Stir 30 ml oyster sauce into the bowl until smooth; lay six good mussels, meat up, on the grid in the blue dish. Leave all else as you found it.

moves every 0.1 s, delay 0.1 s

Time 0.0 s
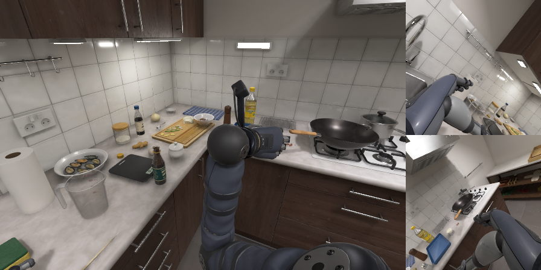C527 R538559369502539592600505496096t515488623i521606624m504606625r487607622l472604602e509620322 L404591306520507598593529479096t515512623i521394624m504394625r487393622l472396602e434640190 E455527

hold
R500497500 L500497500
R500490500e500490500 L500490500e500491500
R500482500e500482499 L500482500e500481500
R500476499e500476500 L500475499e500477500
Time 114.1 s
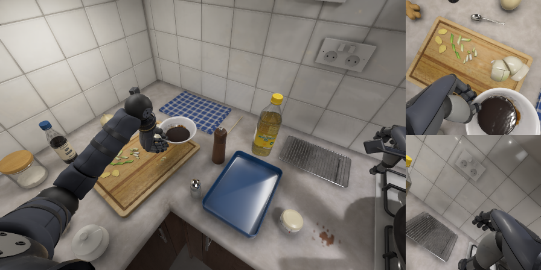C545 R610594328518593533544462581080t515499624i521594625m504595625r487595622l473596607e631584225 L463633375556572541572433518000t519459623i521444626m505449626r487453622l472451609e412612301 E518545

hold
hold
hold
hold
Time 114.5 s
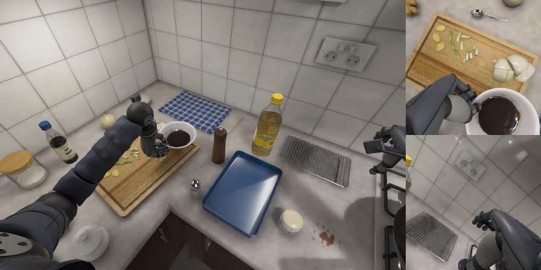C545 R610594328518593533544462581080t515499624i521594625m504595625r487595622l473596607e631584225 L463637375556572541572433518000t519459623i521444626m505449626r487453622l472451609e411613299 E518545

hold
hold
hold
hold
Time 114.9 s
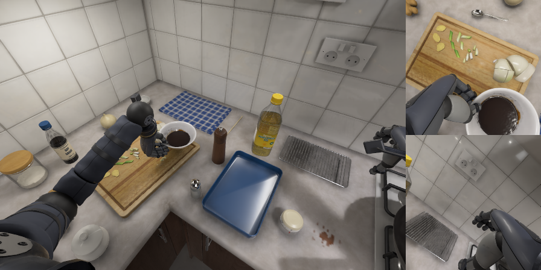C545 R610594328518593533544462581080t515499624i521594625m504595625r487595622l473596607e631584225 L463637375556572541572433518000t519459623i521444626m505449626r487453622l472451609e411613299 E518545

hold
hold
hold
hold
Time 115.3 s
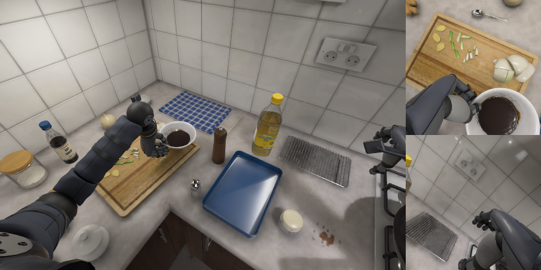C545 R610594328518593533544462581080t515499624i521594625m504595625r487595622l473596607e631584225 L463637375556572541572433518000t519459623i521444626m505449626r487453622l472451609e411613299 E518545

hold
hold
hold
hold
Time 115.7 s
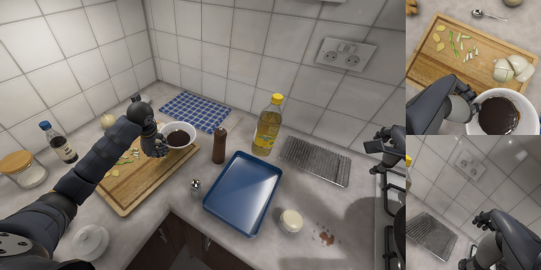C545 R610594328518593533544462581080t515499624i521594625m504595625r487595622l473596607e631584225 L463637375556572541572433518000t519459623i521444626m505449626r487453622l472451609e411613299 E518545

hold
hold
hold
hold
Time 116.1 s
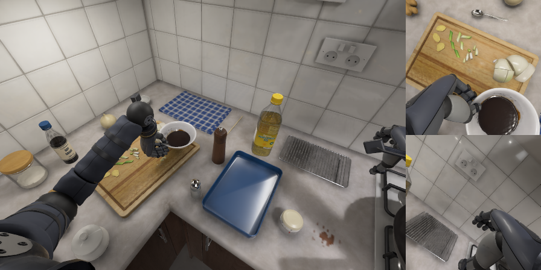C545 R610594328518593533544462581080t515499624i521594625m504595625r487595622l473596607e631584225 L463637375556572541572433518000t519459623i521444626m505449626r487453622l472451609e411613299 E518545

hold
hold
Lt499463478i498525488
hold
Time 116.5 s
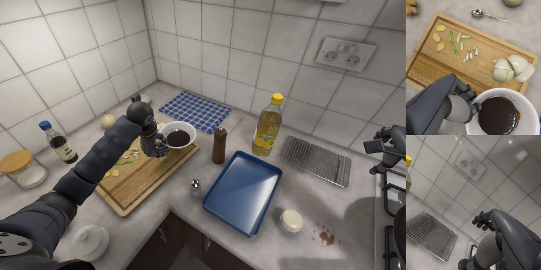C545 R610594328518593533544462581080t515499624i521594625m504595625r487595622l473596607e631584225 L463637375556572541572433518000t519459623i521444626m505449626r487453622l472451609e411613299 E518545

hold
hold
hold
hold
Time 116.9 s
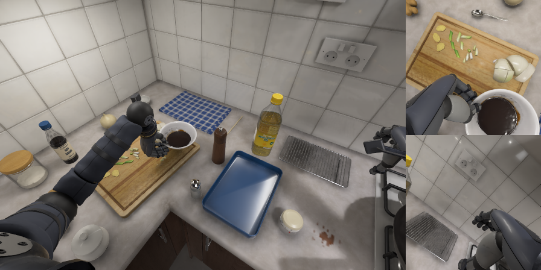C545 R610594328518593533544462581080t515499624i521594625m504595625r487595622l473596607e631584225 L463637375556572541572433518000t519460623i522444626m505449626r487453622l472451609e411613299 E518545

hold
hold
hold
hold
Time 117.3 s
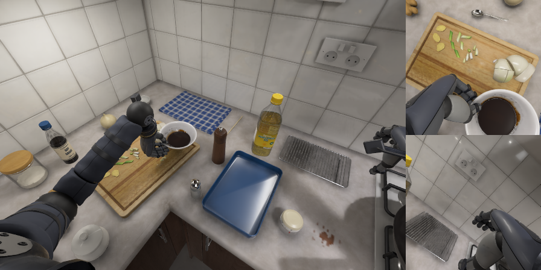C545 R610594328518593533544462581080t515499624i521594625m504595625r487595622l473596607e631584225 L463637375556572541572433518000t519460623i522444626m505449626r487453622l472451609e411613299 E518545

L498506501499500497500
L497513502497500495500
L497516501497500496500
L498512500
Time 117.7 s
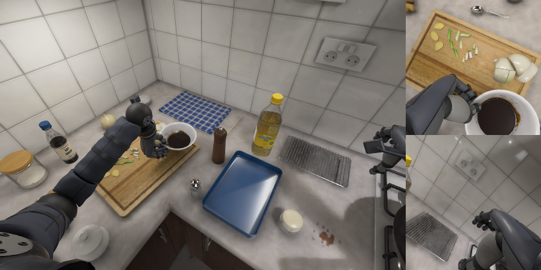C545 R610594328518593533544462581080t515499624i521594625m504595625r487595622l473596607e631584225 L463640375559571539570431519000t518460623i522444626m505449626r487453622l472451609e411613298 E518545

L500506500500500499500i497524488m500514491
L500501499
hold
Lt501463477i497523489m501512494
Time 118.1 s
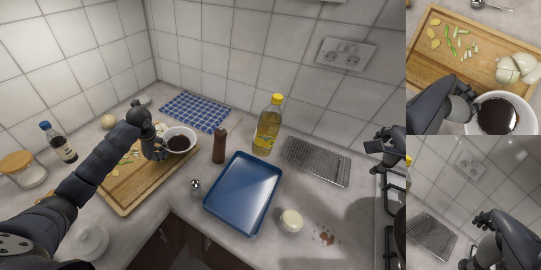C545 R610594328518593533544462581080t515499624i521594625m504595625r487595622l473596607e631584225 L462643375560571538569431521000t518459623i522444626m504449625r487453622l472451609e412614297 E518545

hold
Lm502510495
Li498525488m503508496
hold
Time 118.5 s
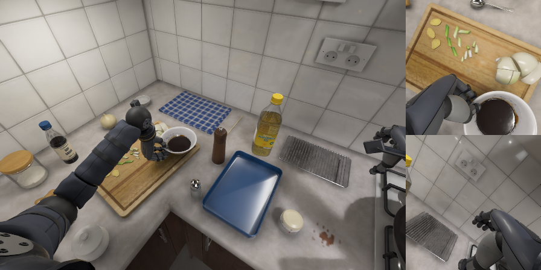C545 R610594328518593533544462581080t515499624i521594625m504595625r487595622l473596607e631584225 L462643375560571538569431521000t517459623i521444626m502450625r487453622l472451609e412614297 E518545

Lm502510495
Lt501464478m502512494
hold
hold
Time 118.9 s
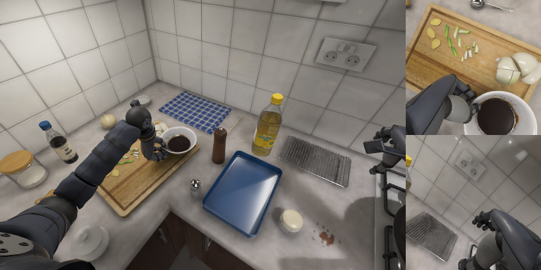C545 R610594328518593533544462581080t515499624i521594625m504595625r487595622l473596607e631584225 L462643375560571538569431521000t518459623i521444626m502449625r487453622l472451609e412614297 E518545

Rt503502501i500502500 Lm501513493
Rt529519501i501515496m500508500r500503499
Rt552545489i503529489m500521499r499512498l497505498 Lm500516490
Rt553570470i504538479m500544488r497533490l493513492 Li498524489m498520487
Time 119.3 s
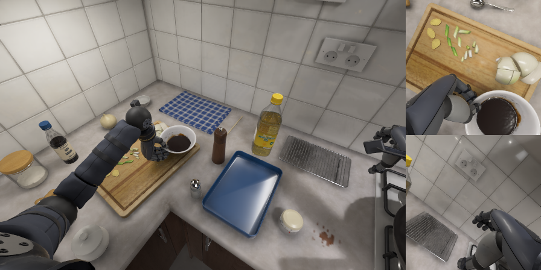C545 R610594328518593533544462581079t523503625i521598624m504596625r487595622l473596607e631584225 L462643375559571538569431521000t519459623i521444626m508448627r487453622l472451609e412614297 E518545

Rt522580454i504533477m500548478r496541482l490519487
Rt491563460m500531483r496534480l490524479 Li498524488m501515492
Ri502509491m500512490l493518483 Li498525488m502512494
Rt489512493i500501499m500504496r500502498l497507493
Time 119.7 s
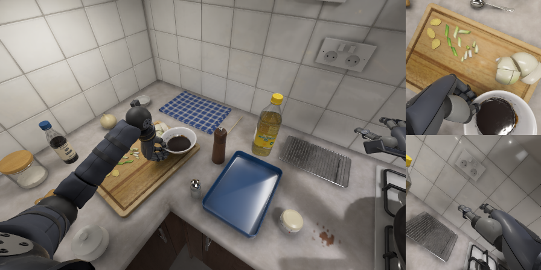C545 R610594328518593533544462581040t572588584i526640601m504647608r483637606l463613596e631584225 L462643375559571538569431521000t517459623i521444626m503449625r487453622l472451609e412614297 E518545

Rt496497503i494481517m500485511r501493506l499500500 Li497523489m502511494
Rt494483510i490449530m500438519r502454520l502482514 Li496522490m501514492
Rt484468511i491420525m501402492r505413500l509442515
Rt473458503i497428511m502415457r506411464l516421487
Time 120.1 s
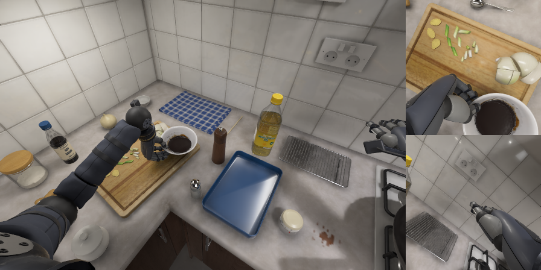C545 R610594328518593533544462581024t559598580i523633608m504641612r483636606l460621588e631584225 L462643375560571538569431521000t517459623i523444626m504448626r487453622l472451609e412614297 E518545

Rt470462495i500458499m503456451r505446447l514438460 Lm501516491
Rt479474494m502490472l511474458
Rt488485497i500495499r501499486
Rt496496498r501500496l501501494 Lt502463478m502514492
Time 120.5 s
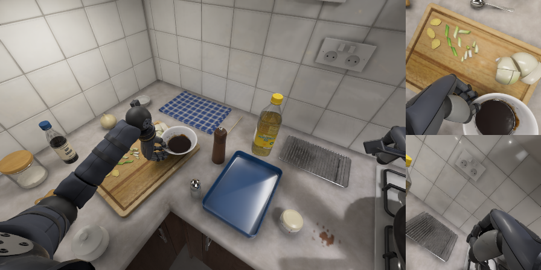C545 R610594328518593533544462581000t527550583i516554626m506544576r489540570l477538566e631584225 L462643375560571538569431521000t518459623i523444626m503448626r487453622l472451609e412614297 E518545

Rt497497498i501495499m500500499
Rr500500499e504489499 Lm502512493
Re508477497
Re509472497 Li496523489m503510495
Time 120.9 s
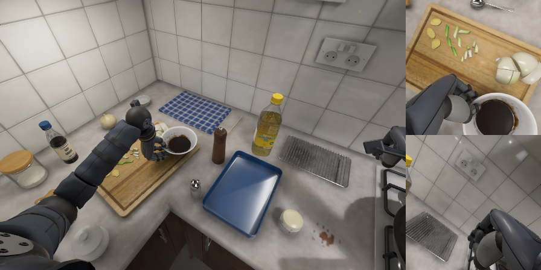C545 R610594328518593533544462581000t521545581i517549625m506544574r490540566l478539560e632582225 L462643375560571538569431521000t518459623i523444626m501449625r487453622l472451609e412614297 E518545

Re507475498
Re506477498
Re505479498 Lt502464478i497525487
Re504480499
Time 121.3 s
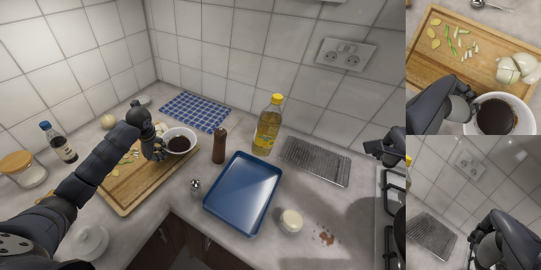C545 R610594328518593533544462581000t521544580i518547624m506544574r490540566l478539560e635572224 L462643375560571538569431521000t518459623i521443627m501449625r487453622l472451609e412614297 E518545

Re503479500
Re502480501 Li496523489m504511494
Re502482500
Re501483501 Lm503513492
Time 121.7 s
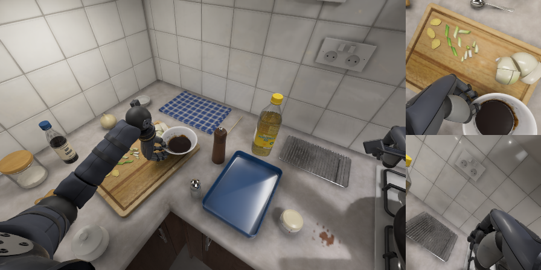C545 R610594328518593533544462581000t521544580i518547624m506544574r490540566l478539560e636563224 L462643375560571538569431521000t518459623i523444626m503448626r487453622l472451609e412614297 E518545

Re501485500 L500499500m500519489
Re501485501 Lm500517490
Lm504511494
Lm503512493
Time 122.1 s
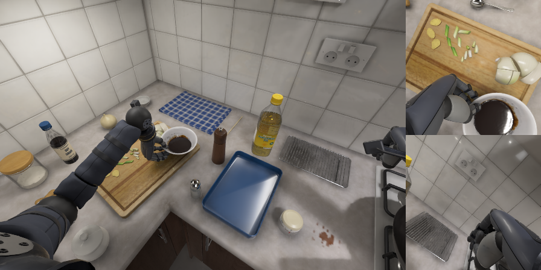C545 R610594328518593533544462581000t521544580i518547624m506544574r490540566l478539560e637556224 L462644375560571538569431521000t518459623i524444626m502449625r487453622l472451609e412614297 E518545

Lm501516491
Lm498520488
hold
Lt502464478m501516491
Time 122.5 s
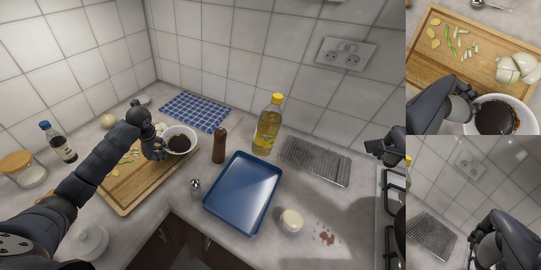C545 R610594328518593533544462581000t521544580i518547624m506544574r490540566l478539560e637555224 L462643375560571538569431521000t518459623i524444626m504448626r487453622l472451609e412614297 E518545

hold
hold
hold
hold
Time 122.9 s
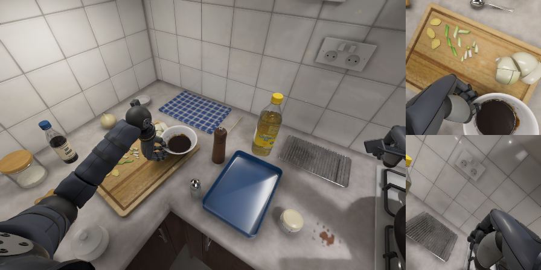C545 R610594328518593533544462581000t521544580i518547624m506544574r490540566l478539560e637555224 L462643375560571538569431521000t519459623i524444626m504448626r487453622l472451609e412614297 E518545

hold
hold
hold
hold
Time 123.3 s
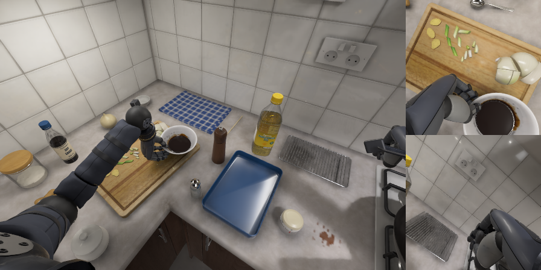C545 R610594328518593533544462581000t521544580i518547624m506544574r490540566l478539560e637555224 L462643375560571538569431521000t519459623i524444626m504448626r487453622l472451609e412614297 E518545

hold
Lt502468482i496520491m501514492
Lt500486494i498508497m500506497
Lt500501500i501500500m500499500
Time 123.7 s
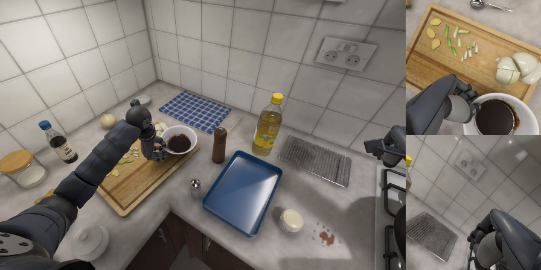C545 R610594328518593533544462581000t521544580i518547624m506544574r490540566l478539560e637555224 L462643375560571538569431521000t518459623i522444626m504448626r487453622l472451609e412614297 E518545

Lt500502500i504499500m502496501r500498500l500498500
L500500500t500503500i501498500m501496501r500496500l500496500
Lt499503499i501497499m500495500r500495500l499495500
Lt498511501i500492499m500488500r500485500l499485500
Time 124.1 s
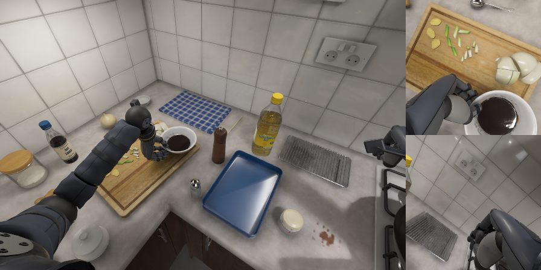C545 R610594328518593533544462581000t521544580i518547624m506544574r490540566l478539560e637555224 L462643375560571538569430520003t519462623i524441627m504446626r488452622l472449609e412614297 E518545

Lt497516501i499484498m500484499r500481500l500480500
Li497486498m500486500
Li498493499r500490500l501490500
Lt499503500i499501500m500497500r500494500l501495500
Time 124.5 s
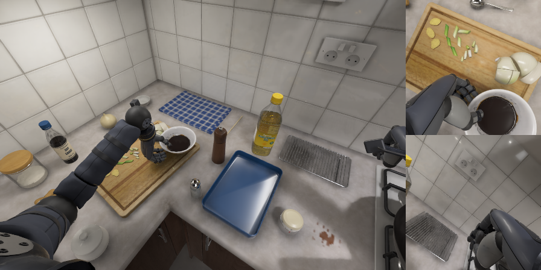C545 R610594328518593533544462581000t521544580i518547624m506544574r490540566l478539560e637555224 L462643376560570538569430520032t516476624i523427625m504431625r487433622l472430609e412614297 E518545

Lt499501500
hold
L497492497i499501501
L493481494e492492501
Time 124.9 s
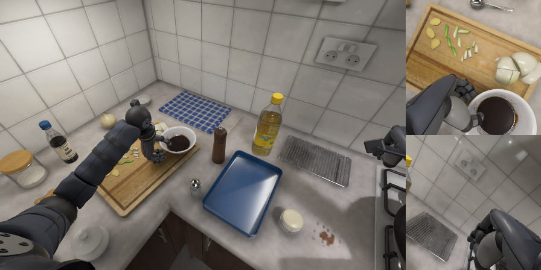C545 R610594328518593533544462581000t521544580i518547624m506544574r490540566l478539560e637555224 L462643375560570538569430520036t515479624i522428625m504428625r487428622l473425609e412614297 E518545

L491472493500501501500e488489502
L491470492502504501500
L496478494504509503500
L503489497507513505500
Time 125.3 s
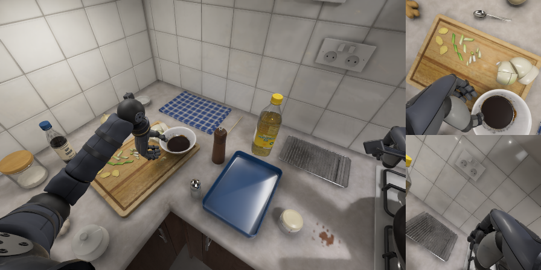C545 R610594328518593533544462581000t521544580i518547624m506544574r490540566l478539560e637556224 L459633373560571538570431518036t515479624i521428626m504428625r487428622l473425609e407611298 E518545

L507496499508516505500
L508498499509517505500
L507498499509517506500
L507498498509517506500
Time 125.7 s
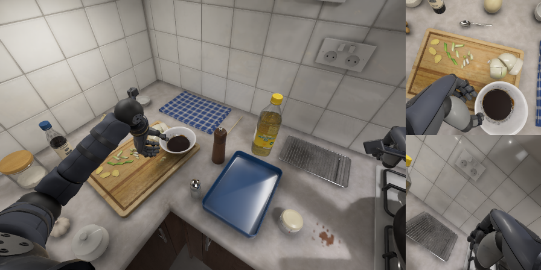C545 R610594328518593533544462581000t521544580i518547624m506544574r490540566l478539560e637556224 L461630372562571532576435494036t515479624i521428626m504428625r487428622l473425609e404609297 E518545

L508498498509516506500
L509498498509516506500
L510497498509517505500
L511496496509517506500
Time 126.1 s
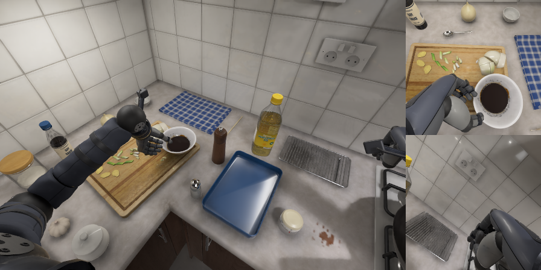C545 R610594328518593533544462581000t521544580i518547624m506544574r490540566l478539560e637556224 L465629371563573526577445468036t515479624i521428626m504428625r487428622l473425609e401607296 E518545

R502503505 L513495494509516506500
R505506511500501500500 L516494492509516506500
R508510518499502500500 L517493491509516506500
R510512523499502501500 L519493491509516507500e497495503
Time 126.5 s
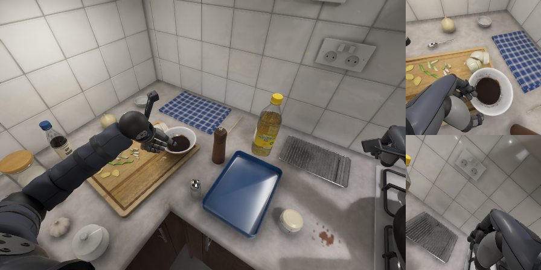C545 R611596330518593533545462581000t521544580i518547624m506544574r490540566l478539560e637556226 L470628368562575521570458443036t515479624i521428626m504428625r487428622l473425609e398606295 E518545

R511514526499502501500 L521492489510515507500
R511515528500502500500 L522491487510515507500
R512515528500502500500 L524490485510515507500
R512515528500502501500e494503523 L525490484510516507500
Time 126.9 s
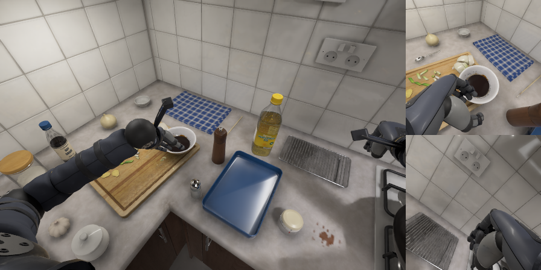C545 R616601341518593531547464580000t521544580i518547624m506544574r490540566l478539560e635558235 L479624363558579518558474423036t515479624i521428626m504428625r487428622l473425609e398604296 E518545

R512514528500503501500 L527489483510516507500
R512514529499503500500 L528488482510515507500
R512515528499502500500 L530488481510515507500
R512515528500502500500 L532488480510515507500e516502512
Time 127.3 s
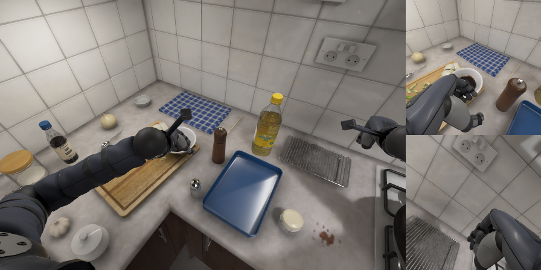C545 R621607353518594529551465579000t521544580i518547624m506544574r490540566l478539560e632560245 L490620356554583517541493409036t515479624i521428626m504428625r487428622l473425609e402605300 E518545

R512515528500502500500 L533488480510515507500
R511515528500502500500 L534489481510515507500
R511514528500502500500 L536491483510515507500
R512514528499503500500e484505526 L539492485510515507500
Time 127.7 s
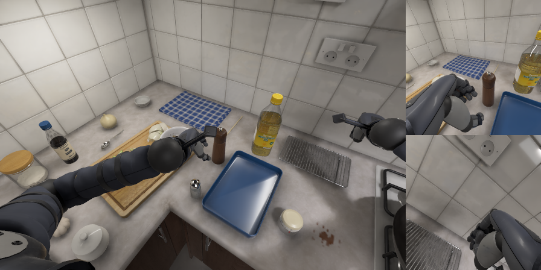C545 R626614365519594528553466578000t521544580i518547624m506544574r490540566l478539560e627563255 L503615348548585519520510402036t515479624i521428626m504428625r487428622l473425609e410607305 E518545

R512515529499503501500e481505528 L541494488510515507500
R512514529e480507527 L543496490510515507500
R511517527500502500500e478509525 L545498493509516507500
R511518525500503500500 L548500496509516507500
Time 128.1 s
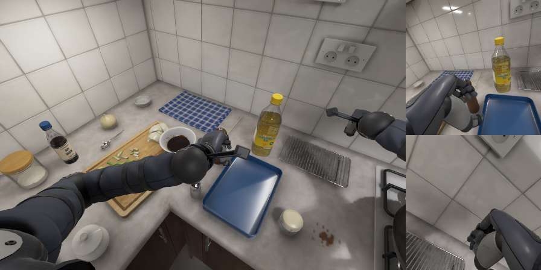C545 R631621377518595526556468577000t521544580i518547624m506544574r490540566l478539560e620566267 L521613342543587522496526403036t515479624i521428626m504428625r487428622l473425609e424609311 E518545

R509520521 L551503500509516507500e536494515
R506521516500501500500 L554506503509516507500e537491514
R503519509 L555508507508515506500e537491512
R501516503 L555510510507514506500e537491509
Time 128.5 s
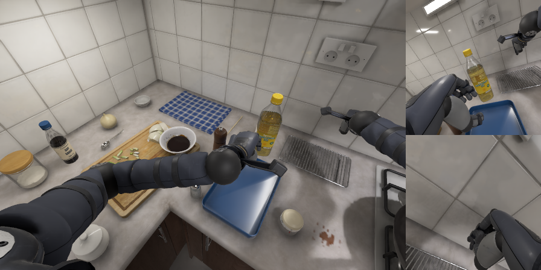C545 R635629386519595525558469575000t521544580i518547624m506544574r490540566l478539560e609571277 L542614342539589524470536412036t515479624i521428626m504428625r487428622l473425609e439606317 E518545

R501510500 L554512512507513506500e538490507
L554513513506513505500e538488506
L553514514506513505500
L552515515506513505500
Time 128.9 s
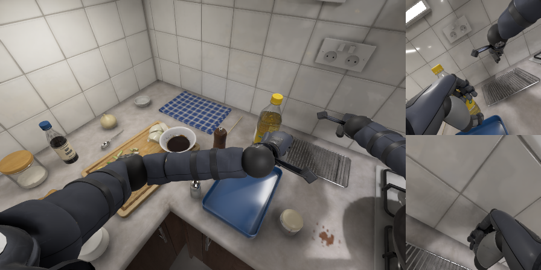C545 R635634387519595525558469575000t521544580i518547624m506544574r490540566l478539560e606574279 L565619347535590525450541424036t515479624i521428626m504428625r487428622l473425609e456602320 E518545

L551518515506512504500
L548521514505511504500
L536524510504509503500e533486496
L522524507502505502500e521488498
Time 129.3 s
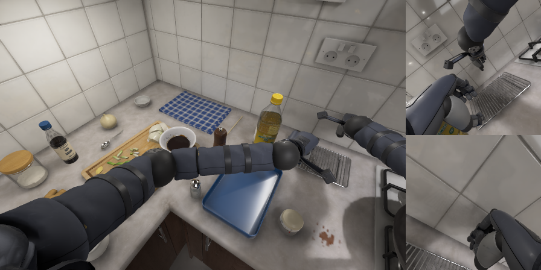C545 R635634387519595525558469575000t521544580i518547624m506544574r490540566l478539560e606574279 L587626353533591527434542438036t515479624i521428626m504428625r487428622l473425609e474597319 E518545

L509517505501502500500e510494499
hold
hold
hold
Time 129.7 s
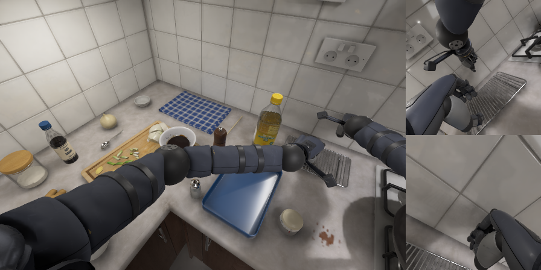C545 R635634387519595525558469575000t521544580i518547624m506544574r490540566l478539560e606574279 L593633355533590528430543443036t515479624i521428626m504428625r487428622l473425609e480593319 E518545

hold
hold
Lt502499500i500497500
Lt523488499i501482500m500490502r500497500
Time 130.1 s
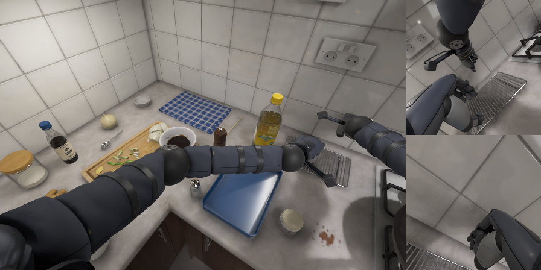C545 R635634387519595525558469575000t521544580i518547624m506544574r490540566l478539560e606574279 L593633355533590528430543442036t515479624i521428626m504428625r487428622l473425609e480593319 E518545

Lt545468489i503459493m500467503r499485502l497493499
Lt550448472i505440477m500445495r497456496l493478495
Lt528438458i505447471m500435478r496441483l490464486
Lt496444458i503470479m500451473r497451479l491464482
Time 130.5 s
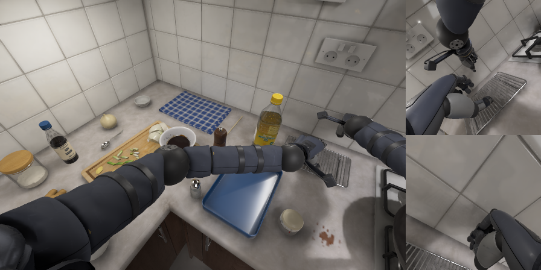C545 R635633387519595525558469575000t521544580i518547624m506544574r490540566l478539560e606574279 L593633355533590527430543442044t559452615i523388620m504396629r486410624l470417608e480593319 E518545

Lt490468474i501489490l495478486
Lt492488490i500499500m500492492
Lt498504504i495517515m500512510r500503503
Lt494518512i490549529m500560523r501535517l501515509
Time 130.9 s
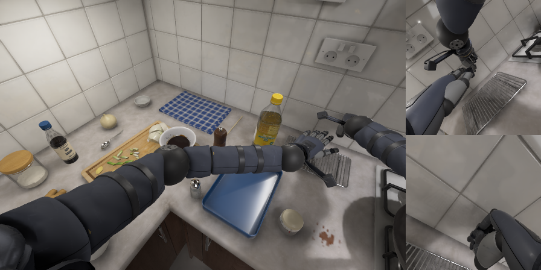C545 R635634387519595525558469575000t521544580i518547624m506544574r490540566l478539560e606574279 L593633355533590527430543442031t561399575i526357598m504348603r483361603l461382591e480593319 E518545

Lt484532514i492578525m501598498r504582504l508554511
Lt472542504i496573509m502589462r506589469l515575486
Lt469539494m502549454r506560446l513560461
Lt479526493l511525461
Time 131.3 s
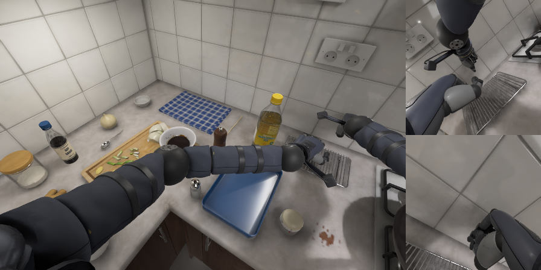C545 R635634387519595525558469575000t521544580i518547624m506544574r490540566l478539560e606574279 L593633355533590527430543442000t545428589i517434629m505444606r487440609l466436601e480593319 E518545

Lt487515497i500504499l504504481
Lt493505497m500501494l501501494
R500501500 L500502500t496501497l500500496
R500507500e500507500 L500507500e500507500
